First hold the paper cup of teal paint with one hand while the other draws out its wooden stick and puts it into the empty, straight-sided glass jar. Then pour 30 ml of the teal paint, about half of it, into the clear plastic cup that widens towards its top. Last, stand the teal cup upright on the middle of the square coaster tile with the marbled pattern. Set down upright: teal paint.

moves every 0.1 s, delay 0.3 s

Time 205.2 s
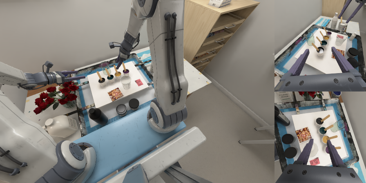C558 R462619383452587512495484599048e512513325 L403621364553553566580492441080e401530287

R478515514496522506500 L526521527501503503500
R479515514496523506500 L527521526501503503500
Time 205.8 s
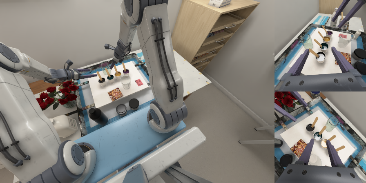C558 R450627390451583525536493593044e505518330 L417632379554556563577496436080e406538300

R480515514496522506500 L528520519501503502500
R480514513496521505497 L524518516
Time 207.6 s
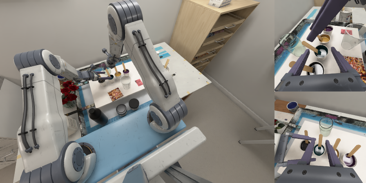C558 R435641400451577541574511566037e491532337 L435656391554561558573500432077e416556314

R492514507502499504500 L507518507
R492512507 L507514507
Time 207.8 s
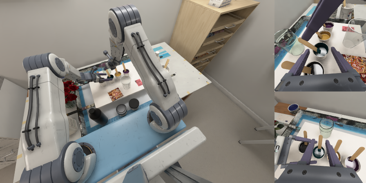C558 R434645402447573543573512568037e490536340 L436661392554562557573500432077e417561316

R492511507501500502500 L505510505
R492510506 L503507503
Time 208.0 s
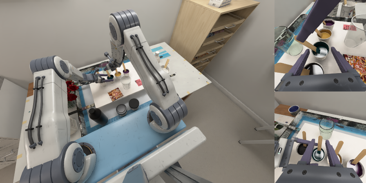C558 R432648403445571544572513568037e489539342 L437665393553563557573500432077e417565317

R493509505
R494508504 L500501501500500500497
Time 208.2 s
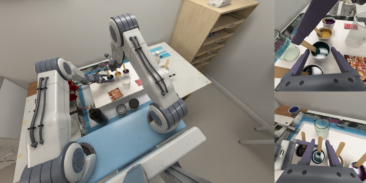C558 R431650404444570544571514569037e488542344 L439668395553563556573500431077e418567318

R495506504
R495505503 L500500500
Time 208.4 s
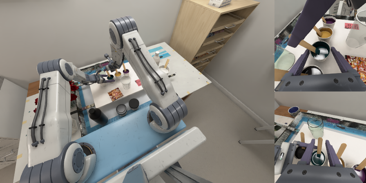C558 R430651405443569545571514569037e487544344 L439669395553563557573500432077e419569319

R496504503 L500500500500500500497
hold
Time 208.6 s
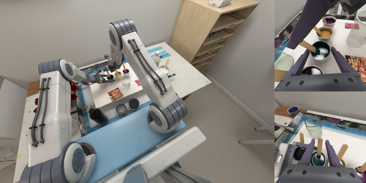C558 R429653406443569545571514569037e486546345 L439669395553563557573500432074e419569319

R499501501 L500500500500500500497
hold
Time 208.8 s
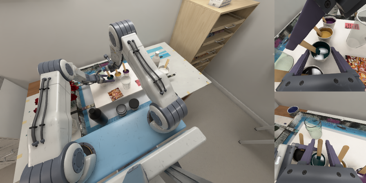C558 R428654407443569545571514569037e486547345 L439669395553563556573500432071e419569319

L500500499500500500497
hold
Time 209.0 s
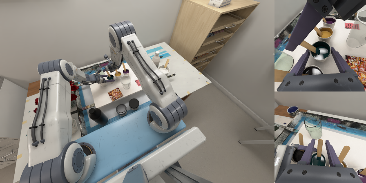C558 R427654407443569545571514569037e486548346 L439669395553563557573500432068e419569319

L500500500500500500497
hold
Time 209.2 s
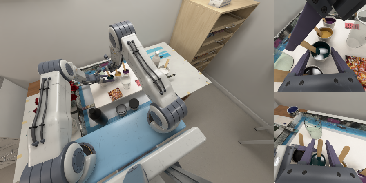C558 R427654407443569545571514569037e486548346 L439669395553563556573500432066e419569319

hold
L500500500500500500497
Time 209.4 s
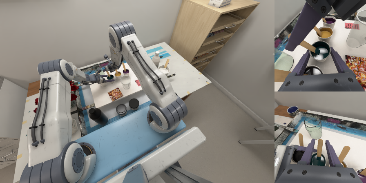C558 R427654407443569545571514569037e486548346 L439669395553563557573500432065e419569319

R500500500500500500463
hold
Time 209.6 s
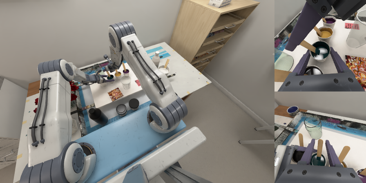C558 R427654407443569545571514569037e486548346 L439669395553563556573500432064e419569319

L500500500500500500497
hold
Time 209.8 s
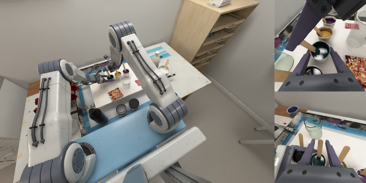C558 R427654407443569545571514569037e486548346 L439669395553563556573500432063e419569319

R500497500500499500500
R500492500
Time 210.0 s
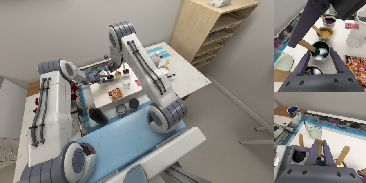C558 R427654407443569545571514569016e486548346 L439669395553563556573500432062e419569319

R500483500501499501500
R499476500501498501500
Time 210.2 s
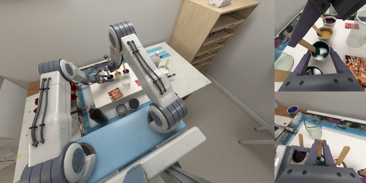C558 R427654407443569545571514569016e486548346 L439669395553563556573500432061e419569319

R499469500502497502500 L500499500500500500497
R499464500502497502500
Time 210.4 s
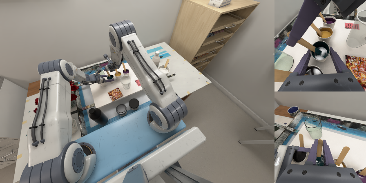C558 R427653407443569545571514569016e486548345 L439669395553563556573500432061e419569319

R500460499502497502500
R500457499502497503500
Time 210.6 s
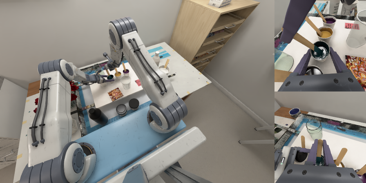C558 R427648407442568545570514570016e487545345 L439669395553563556573500432060e419569319

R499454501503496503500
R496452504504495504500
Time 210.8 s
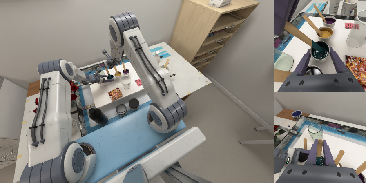C558 R427642407440567544568514572016e488541343 L439669395553563556573500432060e419569319

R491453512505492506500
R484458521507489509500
